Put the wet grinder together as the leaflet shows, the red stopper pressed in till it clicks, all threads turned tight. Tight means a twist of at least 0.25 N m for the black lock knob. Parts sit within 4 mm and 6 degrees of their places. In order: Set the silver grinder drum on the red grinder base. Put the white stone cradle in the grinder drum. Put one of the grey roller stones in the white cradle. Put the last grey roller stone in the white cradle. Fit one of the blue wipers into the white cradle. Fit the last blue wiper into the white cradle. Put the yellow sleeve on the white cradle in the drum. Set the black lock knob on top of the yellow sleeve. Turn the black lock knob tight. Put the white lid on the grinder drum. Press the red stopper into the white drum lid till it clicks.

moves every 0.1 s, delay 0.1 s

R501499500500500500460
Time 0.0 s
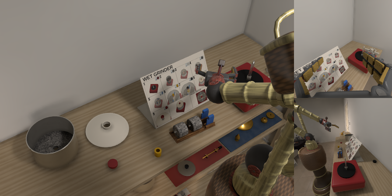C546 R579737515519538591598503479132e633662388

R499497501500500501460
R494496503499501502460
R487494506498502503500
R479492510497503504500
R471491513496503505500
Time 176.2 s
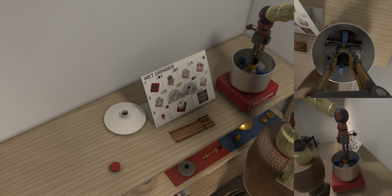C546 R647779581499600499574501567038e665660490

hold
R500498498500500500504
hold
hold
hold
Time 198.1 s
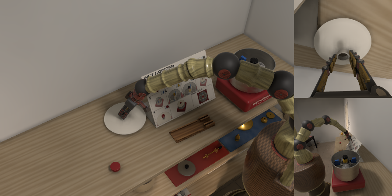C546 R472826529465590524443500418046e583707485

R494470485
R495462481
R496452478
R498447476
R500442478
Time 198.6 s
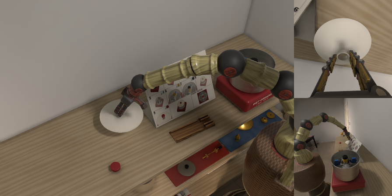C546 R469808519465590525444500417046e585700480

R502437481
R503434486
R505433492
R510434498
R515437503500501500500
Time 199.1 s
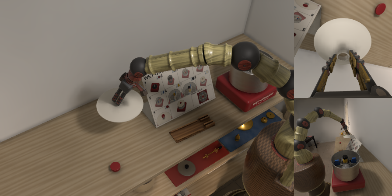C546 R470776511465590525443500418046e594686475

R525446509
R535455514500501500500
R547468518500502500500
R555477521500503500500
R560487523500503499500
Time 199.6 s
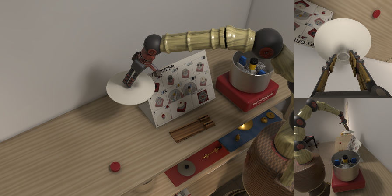C546 R490752519465590526441500419046e615669474

R563493524500503499500
R564497525500504499500
R564498525500505499500
R564498525500505499500
R565498524500505499500
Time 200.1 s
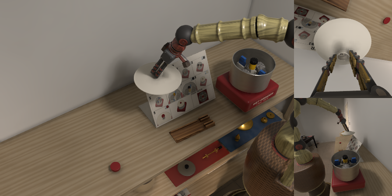C546 R520751530466590527436500423046e635661473

R565497525500506499500
R565498525500507499500
R565499525500508499500
R565499525500508498500
R565498525500509499500
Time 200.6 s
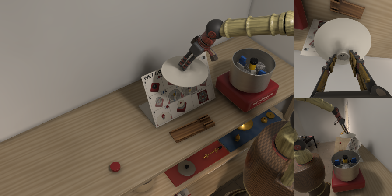C546 R554751543470590531428499430046e657656468

R565498526500509499500
R565498526501510499500
R565498526501511499500
R565498525500512499500
R566498525500512499500
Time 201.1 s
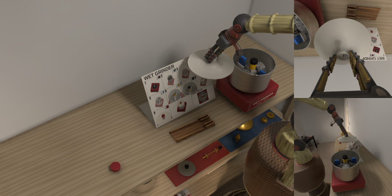C546 R588751556475590535417499444046e671655459

R566500526501512499500
R565501525501513499500
R565503525501513499500
R565505524500513499500
R562508523500513499500
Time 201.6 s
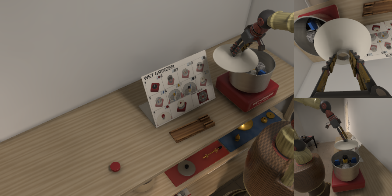C546 R622753568483590540407499463046e674655452

R556511522501512498500
R546513518501510498500
R536513513501507499500
R524512508501505499500
R514512504
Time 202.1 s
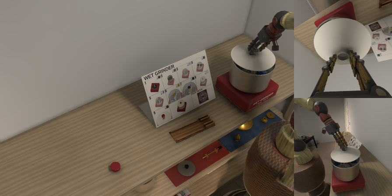C546 R647760578491590542402500480046e672656455

R506508502
R502504500500501500500
R501501499
R501500499
hold
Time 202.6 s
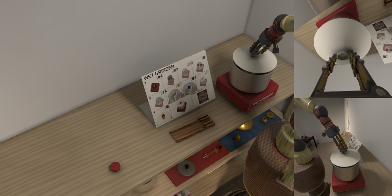C546 R648764578492590542402500481046e671656457

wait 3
R500498498
hold
R500498498
hold
hold
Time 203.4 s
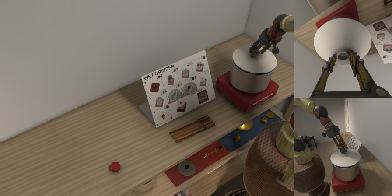C546 R648764578492590542402500481046e671656457

hold
R501499499
R501501499
R501503499
R501503499
R501503499
R501503498
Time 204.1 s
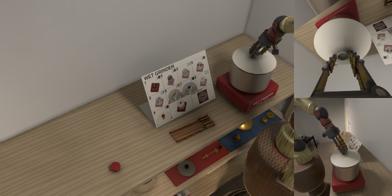C546 R648765578492590542402500481046e671656458

R501502498
R501502499
R500501499
hold
hold
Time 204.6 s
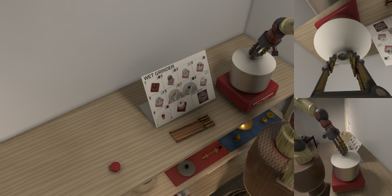C546 R648767578492590543402500481046e671656458

R501500499
hold
R501498499500500500500
hold
hold
hold
R501499499500500500516
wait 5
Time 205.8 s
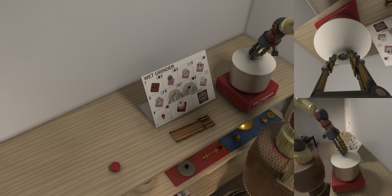C546 R648767578492590543402500481051e671656458

R500498499
hold
hold
hold
R501494499
R500488498
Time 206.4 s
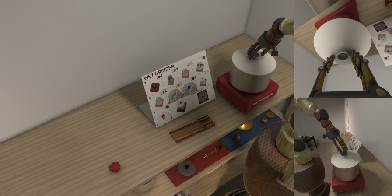C546 R648767578492590542402500481063e671656458

R495484495500498500500
R489482490499496500505
R480483484498494499500
R471487478498492499500
R461496471497489500500
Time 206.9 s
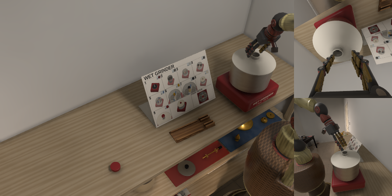C546 R641759573490591541403501475066e672656453

R454504466496486500500
R451512463496484499500
R449516462497483499500
R448517462497483500500
R448518461497483500500
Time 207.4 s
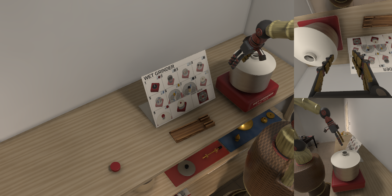C546 R616764555483593532413502450068e675656451

R449518461498483501500
R449518461499483502500
R449518461500483502500
R449518461500483502500
R449518461500483502500
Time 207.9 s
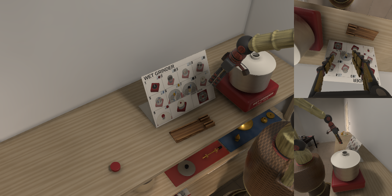C546 R588774535475594525432502427068e673656457

R449518462500484503500
R449518462499485503500
R449517461499485502500
R449517461500486502500
R450518461500487503500
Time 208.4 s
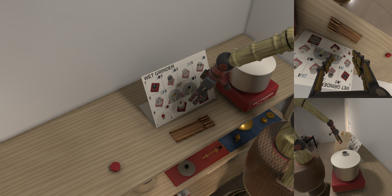C546 R558785513467593518456502410068e657659466

R450518462499487503500
R450518462499488502500
R449518462499489502500
R450518461500489503500
R450517462500489503500
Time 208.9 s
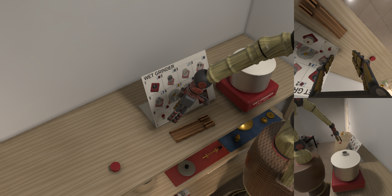C546 R533794496463592511474501403068e640663468

R451517462499490503500
R450517462499491502500
R450518462499492502500
R449518462500492502500
R450518463500493503500
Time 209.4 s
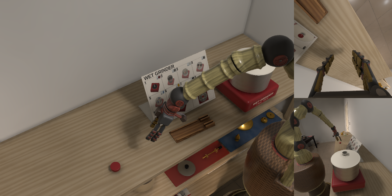C546 R502805474460591504492501400068e612676464

R451517463499493503500
R452517464499494502500
R457519467499495502500
R463520472500495502500
R472519479500496502500
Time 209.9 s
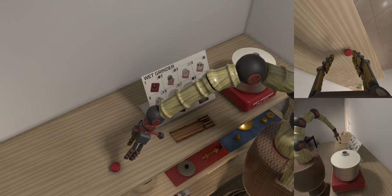C546 R480814457458591500501500400068e596688459

R480517485
R489513492499499501500
R496510497
R500505499
R502503500
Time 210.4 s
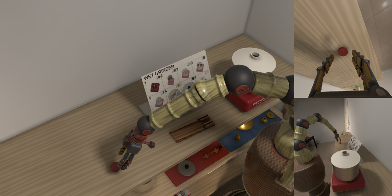C546 R471823451458591498504500400068e587698456

hold
hold
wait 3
R502497501
hold
R502497501
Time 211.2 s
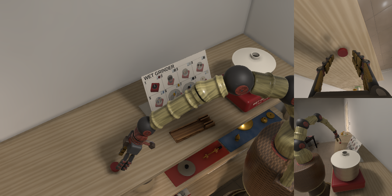C546 R471823451457590498504500400068e587698456

hold
hold
R500501500
R497505500
R492512500
R489517500
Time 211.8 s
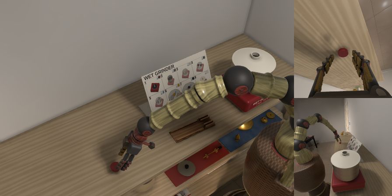C546 R471824451457590498504500400068e586699456

R489520500
R490517500500500501460
R494511500500500501460
R498505500500500501460
hold
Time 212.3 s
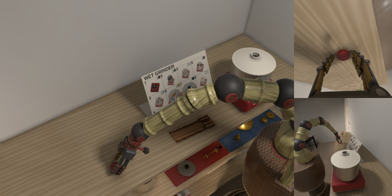C546 R465834451457590498504500400068e580708456

R502498500
R502498500500500500460
R501498500500500500460
R501498500500500500460
R501498500500500500490
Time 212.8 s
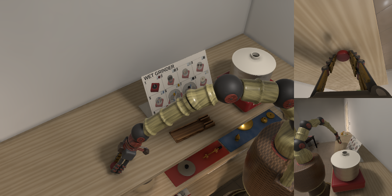C546 R464835451457590498504500400048e579709456

R502498500500500500490
R502498500500500500490
hold
hold
R502495501
R504492502
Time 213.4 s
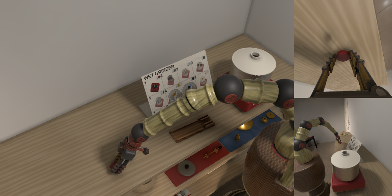C546 R464835451457590498504500400047e579709456

R509487506500501501500
R516483510
R525479516500502500500
R532476522500503499500
R541474528500504499500
